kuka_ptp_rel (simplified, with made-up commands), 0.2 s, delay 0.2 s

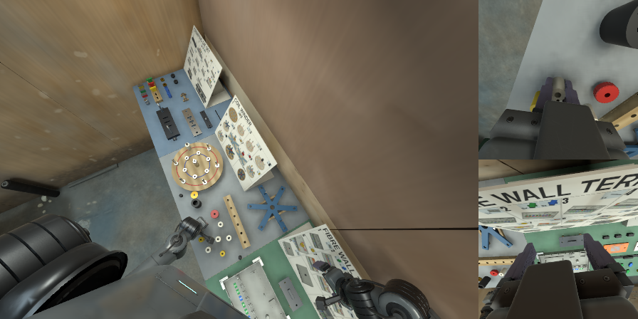R joints 37 77 -80 132 -63 -35 165, 221 -325 227, 0 0 -100, -50 -87 0, 94. L joints -43 2 -11 103 11 -60 74, 126 201 22, 1 0 -100, 96 -26 1, 24. Torso joints 681. Base. Head 29 68. Camera 210 28 969, 33 18 -93, 48 -88 0

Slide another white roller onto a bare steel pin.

L: PTP_REL {A1 2.39, A2 -0.89, A3 3.50, A4 3.75, A5 -2.60, A6 -6.27, A7 -1.07}
L: GRIP(0.5)
